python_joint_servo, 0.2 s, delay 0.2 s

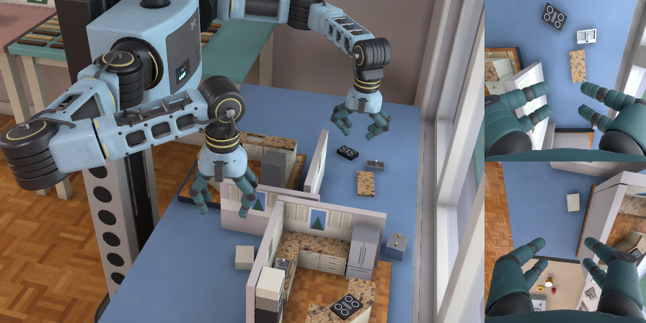R joints 83 96 -71 133 99 -98 28, 327 -351 227, 0 0 -100, 99 16 0, 56, tips 19 -36 131, 19 36 131, -19 36 131, -19 -36 131. L joints 85 21 -86 76 -95 91 53, 533 77 149, -2 0 -100, 100 -2 -2, 37, tips 19 26 111, 19 -27 111, -19 -27 111, -19 26 111. Torso joints 702. Base. Camera 587 -1093 894, -24 77 -59, 96 29 0
right.servo_j([1.457, 1.677, -1.245, 2.321, 1.725, -1.714, 0.492])
right.gripper.move(0.056)
right.move_thumb(0.019, -0.036, 0.131)
right.move_index(0.019, 0.036, 0.131)
right.move_middle(-0.019, 0.036, 0.131)
right.move_ring(-0.019, -0.036, 0.131)
left.servo_j([1.479, 0.369, -1.501, 1.324, -1.650, 1.595, 0.930])
left.gripper.move(0.037)
left.move_thumb(0.019, 0.026, 0.111)
left.move_index(0.019, -0.027, 0.111)
left.move_middle(-0.019, -0.027, 0.111)
left.move_ring(-0.019, 0.026, 0.111)
torso.move(0.702)
base.move(0.000, 0.000, 0.000)

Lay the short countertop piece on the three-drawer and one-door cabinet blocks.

right.servo_j([1.457, 1.679, -1.245, 2.321, 1.726, -1.714, 0.492])
right.move_ring(-0.019, -0.037, 0.131)
left.servo_j([1.320, 0.211, -1.573, 0.974, -1.747, 1.392, 0.907])
left.move_thumb(0.019, 0.027, 0.111)
left.move_middle(-0.019, -0.026, 0.111)
left.move_ring(-0.019, 0.027, 0.111)
